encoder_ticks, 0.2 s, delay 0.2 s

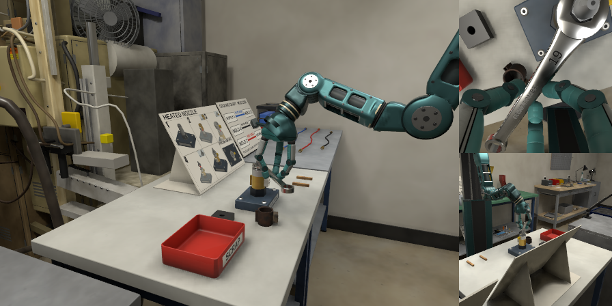R joints -12 13 97 31 -77 136, 490 147 129, 6 6 -100, -53 -84 -9, 22, tips 0 -23 156, 16 9 153, -15 8 154. Torso joints 845. Base. Camera 46 781 369, 68 -70 -24, -72 -70 0
1913,2194,3157,2396,1172,3594,22,0,-23,156,16,9,153,-15,8,154,845,0,0,2048

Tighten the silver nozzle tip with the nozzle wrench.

1849,2223,3112,2272,1274,3773,7,0,-12,152,13,8,152,-9,6,153,845,0,0,2048
